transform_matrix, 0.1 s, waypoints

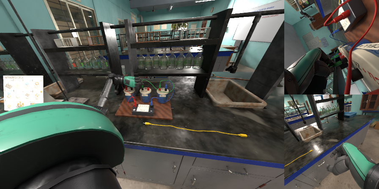R 428 -308 225, 20 68 -70, 96 -28 1, 16, tips 15 25 124, 15 69 126, 7 44 74, -10 40 66, -21 39 59. L 514 577 174, 97 -11 -23, 12 99 0, 0, tips 11 -38 124, 18 -52 126, 7 -45 63, -10 -41 57, -22 -41 51. Base. Head 49 29. Camera 94 66 485, 53 66 -53, 75 -66 -6
right matrix: 0.187 0.961 0.202 0.428 0.680 -0.276 0.680 -0.308 0.709 0.010 -0.705 0.225; gripper: 0.016; thumb: 0.015 0.025 0.124; index: 0.015 0.069 0.126; middle: 0.007 0.044 0.074; ring: -0.010 0.040 0.066; little: -0.021 0.039 0.059
left matrix: -0.229 0.115 0.967 0.514 0.029 0.993 -0.112 0.577 -0.973 0.003 -0.231 0.174; gripper: 0.000; thumb: 0.011 -0.038 0.124; index: 0.018 -0.052 0.126; middle: 0.007 -0.045 0.063; ring: -0.010 -0.041 0.057; little: -0.022 -0.041 0.051
base: 0.000 0.000 0.000
head: 0.853 0.507

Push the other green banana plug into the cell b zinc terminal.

right matrix: 0.188 0.961 0.202 0.429 0.681 -0.276 0.678 -0.306 0.708 0.009 -0.706 0.225; gripper: 0.017; index: 0.015 0.068 0.125; middle: 0.006 0.043 0.074; ring: -0.010 0.040 0.067; little: -0.021 0.040 0.059
left matrix: -0.240 0.115 0.964 0.517 0.020 0.993 -0.113 0.580 -0.971 -0.007 -0.241 0.160; thumb: 0.017 -0.054 0.119; index: 0.020 -0.034 0.119; middle: 0.007 -0.044 0.063; little: -0.021 -0.040 0.053
base: 0.000 0.000 -0.001
head: 0.839 0.507
